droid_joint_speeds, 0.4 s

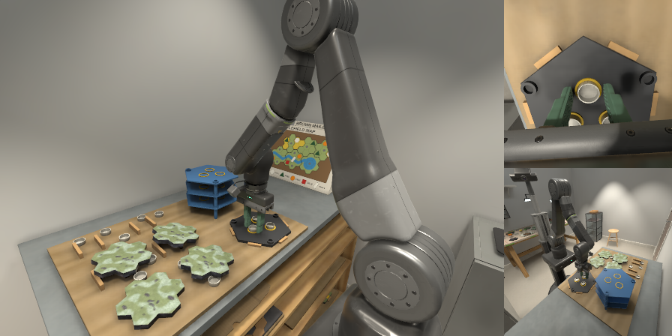R joints -1 36 103 0 41 84, 473 -56 41, 0 0 -100, 99 12 0, 40. Torso joints 464. Base. Camera -3 402 458, 70 -64 -32, -66 -75 5

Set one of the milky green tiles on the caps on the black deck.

[-0.14, -0.10, -0.06, 0.01, 0.15, 0.15, 0.09, 0.000, 0.000, 0.000, 0.000]
